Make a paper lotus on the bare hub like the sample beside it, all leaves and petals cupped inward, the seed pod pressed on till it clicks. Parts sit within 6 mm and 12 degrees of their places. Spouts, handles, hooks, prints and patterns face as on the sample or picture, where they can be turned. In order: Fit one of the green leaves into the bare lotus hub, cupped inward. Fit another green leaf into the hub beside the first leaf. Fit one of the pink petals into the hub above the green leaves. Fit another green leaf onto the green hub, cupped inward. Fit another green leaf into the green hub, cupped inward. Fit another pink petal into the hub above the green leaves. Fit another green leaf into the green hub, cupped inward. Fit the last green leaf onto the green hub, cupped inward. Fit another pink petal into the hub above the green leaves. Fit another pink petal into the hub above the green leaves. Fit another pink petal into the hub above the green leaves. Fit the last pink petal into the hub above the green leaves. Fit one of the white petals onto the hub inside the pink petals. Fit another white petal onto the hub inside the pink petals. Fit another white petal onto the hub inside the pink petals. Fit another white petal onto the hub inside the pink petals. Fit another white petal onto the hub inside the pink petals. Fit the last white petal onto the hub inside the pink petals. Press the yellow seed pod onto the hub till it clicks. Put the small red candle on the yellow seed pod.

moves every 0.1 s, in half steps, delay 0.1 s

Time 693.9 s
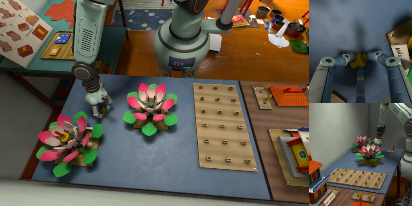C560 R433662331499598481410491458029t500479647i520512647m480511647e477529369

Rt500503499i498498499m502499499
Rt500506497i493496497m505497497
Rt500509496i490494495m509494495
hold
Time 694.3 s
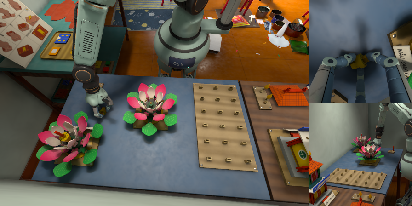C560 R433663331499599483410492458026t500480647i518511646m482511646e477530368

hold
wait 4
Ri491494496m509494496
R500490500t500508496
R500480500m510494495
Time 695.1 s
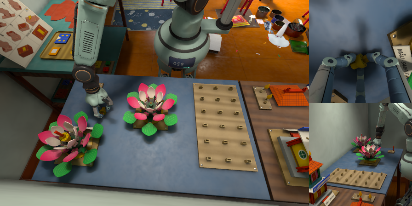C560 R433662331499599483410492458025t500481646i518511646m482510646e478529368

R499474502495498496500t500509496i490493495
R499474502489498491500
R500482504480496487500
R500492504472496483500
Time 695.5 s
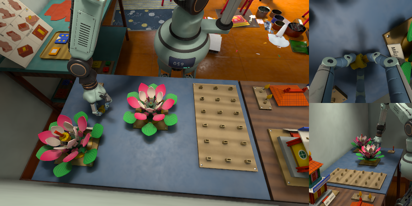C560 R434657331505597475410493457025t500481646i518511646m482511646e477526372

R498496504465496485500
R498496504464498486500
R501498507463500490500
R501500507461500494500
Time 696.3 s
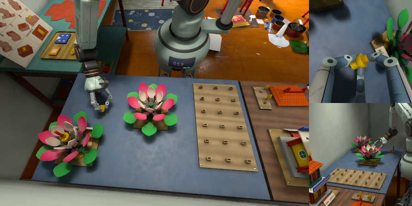C560 R434655333514569429409480463025t500481646i518511646m482511646e464534384

R502502505464508508500t500508497m509493496
R501502507465510511500
R504504506464510512500
R505506504466510513500
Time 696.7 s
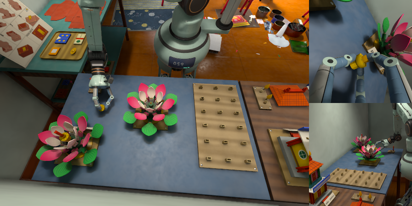C560 R434655333502545411409463479025t500480646i518510646m482510646e458541387

R503510503471512516500
R501514503476512515500
R502518501485508509500
R500520500
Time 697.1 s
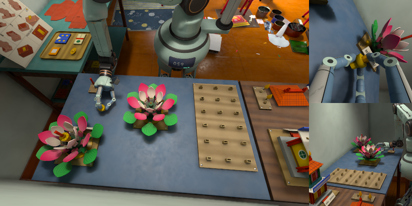C560 R434657334493532406412454491025t500480646i518510646m482510646e454551388

R500512500
hold
hold
R500504500
R500508500
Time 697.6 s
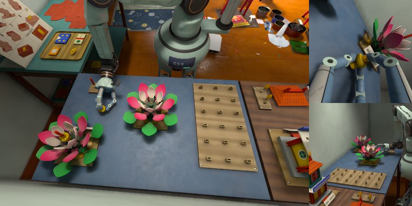C560 R434658334493532406412454491025t500480646i518510646m482510646e454553387

R500510500
R500508500
R500508500
R500508500
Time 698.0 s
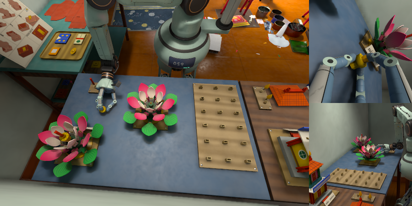C560 R434661334493532406412454491025t500480646i518510646m482510646e454555387

R500506500
hold
hold
hold
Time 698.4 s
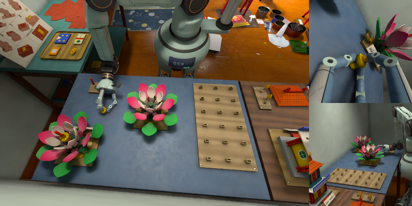C560 R434661334493532406412454491025t500480646i518511646m482510646e453556387

Rt500505498i495497498m505497498
Rt500501500i499500500m501500500
Rt500498500i502501500m498501500
Rt500496500i504502500m496502500
Rt500489500i509505500m491505500
Rt500485500i514507500m488507500
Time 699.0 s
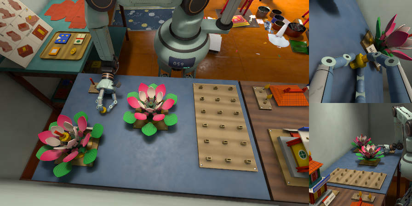C560 R434661334493532406412454491040t500472647i524514646m476514647e453556387

R499500502i510505500m491505500
R500498504t500494500i505503500m495503500
R501494512t500499500m496502500
R501490518
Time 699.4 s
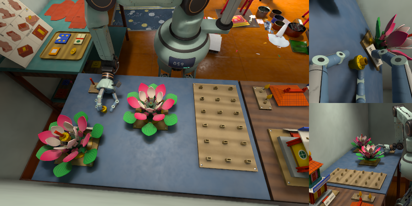C560 R434661335493532406412454491056t500464647i531518647m469518647e453555388

R501484522m499500500
R502480525
R502478521
R501482513
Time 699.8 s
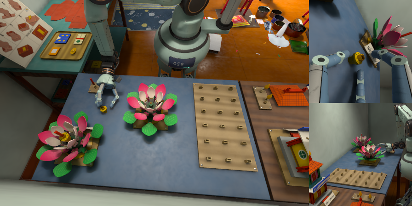C560 R435657340493532406412453491057t500464647i531518647m468518647e453551392

R501490507
R501496503
hold
hold
R498496499505498498500t500506500i496497500m504498500
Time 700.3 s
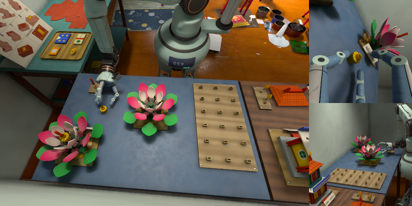C560 R435655341493532406412454491057t500464647i531518647m468518647e453549393

R498492499514494493500
R497492497523492488500t500506500i496498500m504498500
R499492493528490486500i496498500m504498500
R498492490533490486500t500504499i496498499m505497499
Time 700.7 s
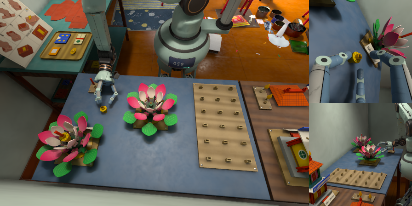C560 R435654340499543410410461482046t500470647i527516646m472516647e456541392

R497492492534492487500t500501500i498499500m502499500
R497494492536492488500
R497494492535494489500
R497494492536496492500
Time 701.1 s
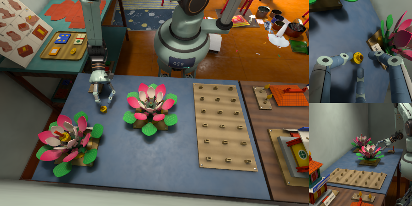C560 R434654339510564424408476468041t500472647i525514646m475515646e463532388

R498492490537496495500
R498492490537496497500
R497494492538498499500
R497494492537500501500
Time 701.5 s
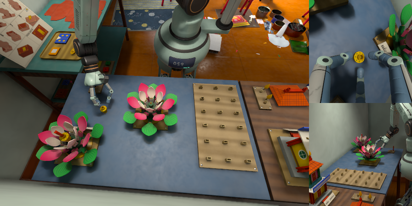C560 R434653338514581444409489461042t500472647i525514646m475515646e469526383

R498492490539500502500
R500494489538502504500
R503496488537502506500
R505496489536502507500
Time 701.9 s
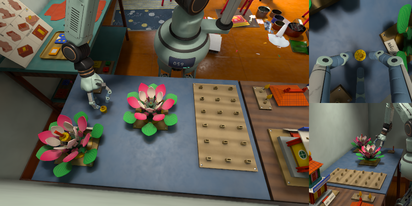C560 R434652336512595471409499459042t500472647i525514646m475515647e475524377

R503496488536504512500
R503496488534506513500
R503498488532504512500
R501508492522502510500
